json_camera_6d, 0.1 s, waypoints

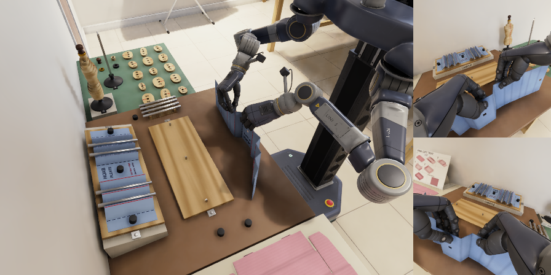R 95 -107 980, 16 93 34, -87 29 -40, 0, tips 15 41 124, 21 52 126, 3 50 124, -13 48 121, -28 49 109. L 147 -67 945, -22 28 94, 95 -15 26, 0, tips 16 -41 123, 21 -52 125, 6 -49 124, -13 -47 122, -26 -48 109. Base. Camera 790, -1 -67 -74
{"right": {"position": [0.095, -0.107, 0.980], "rotation": [0.466, 0.235, -0.853, -0.871, 0.291, -0.395], "gripper": 0.000, "thumb": [0.015, 0.041, 0.124], "index": [0.021, 0.052, 0.126], "middle": [0.003, 0.050, 0.124], "ring": [-0.013, 0.048, 0.121], "little": [-0.028, 0.049, 0.109]}, "left": {"position": [0.147, -0.067, 0.945], "rotation": [-0.209, -0.950, 0.233, 0.954, -0.146, 0.263], "gripper": 0.000, "thumb": [0.016, -0.041, 0.123], "index": [0.021, -0.052, 0.125], "middle": [0.006, -0.049, 0.124], "ring": [-0.013, -0.047, 0.122], "little": [-0.026, -0.048, 0.109]}, "base": [0.000, 0.000, 0.000]}

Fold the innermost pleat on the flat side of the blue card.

{"right": {"position": [0.095, -0.108, 0.979], "rotation": [0.463, 0.237, -0.854, -0.871, 0.301, -0.389], "gripper": 0.000, "thumb": [0.015, 0.040, 0.124], "index": [0.021, 0.053, 0.126], "middle": [0.003, 0.052, 0.124], "ring": [-0.013, 0.050, 0.121], "little": [-0.028, 0.051, 0.109]}, "left": {"position": [0.147, -0.068, 0.945], "rotation": [-0.208, -0.950, 0.233, 0.952, -0.143, 0.270], "gripper": 0.000, "thumb": [0.014, -0.053, 0.118], "index": [0.020, -0.043, 0.121], "middle": [0.005, -0.045, 0.121], "ring": [-0.013, -0.047, 0.122], "little": [-0.027, -0.047, 0.109]}, "base": [0.000, -0.001, 0.000]}
